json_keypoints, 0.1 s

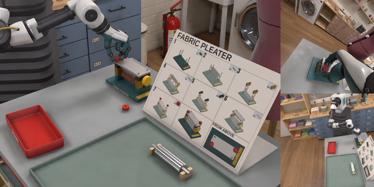R 423 -334 114, 0 -1 -100, 93 37 -1, 17, tips 16 31 124, 23 63 125, 6 63 125, -10 41 57, -22 41 52. Base. Camera 428 -1702 786, 5 85 -52, 100 -6 0
{"arm": {"points": [423.4, -333.3, 234.4, 405.9, -341.2, 114.5, 440.4, -327.3, 114.3], "thumb": [15.5, 30.9, 123.7], "index": [23.3, 62.8, 125.0], "middle": [6.2, 63.2, 125.0], "ring": [-10.2, 41.4, 56.6], "little": [-21.7, 41.4, 51.6]}, "base": [0.0, 0.0, 0.000]}

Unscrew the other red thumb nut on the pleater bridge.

{"arm": {"points": [423.0, -334.6, 235.1, 415.2, -342.5, 115.1, 430.9, -326.3, 115.1], "thumb": [15.4, 48.8, 117.7], "index": [22.7, 54.2, 122.5], "middle": [5.9, 53.2, 121.1], "ring": [-10.2, 43.5, 55.6], "little": [-21.4, 41.5, 51.4]}}
